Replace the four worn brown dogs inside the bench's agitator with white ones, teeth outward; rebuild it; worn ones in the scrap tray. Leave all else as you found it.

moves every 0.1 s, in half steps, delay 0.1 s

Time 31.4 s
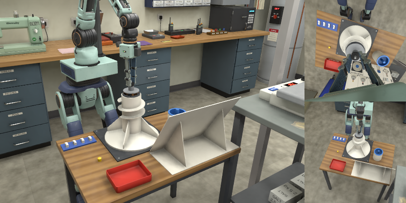C524 R476606554500600500544500590029e428481604

R500500500501402502500e489500489
R500500500501392502500
R500500500500392500500
R501500502498390501500
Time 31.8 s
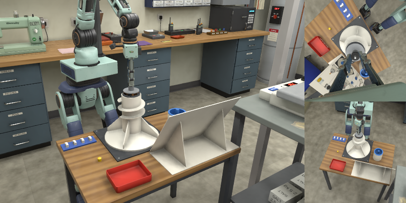C524 R476606553500600500472500596029e427481602

R501500502498388501500
R501500502498388501500
R501500502498390501500
R501500502498390501500
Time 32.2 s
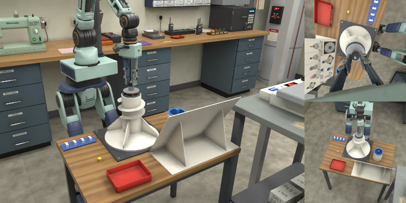C524 R476606553500600500410500544029e425481600

R501500502500390500500
R501500502501390502500
R501500502501388502500
R501500502499388503500
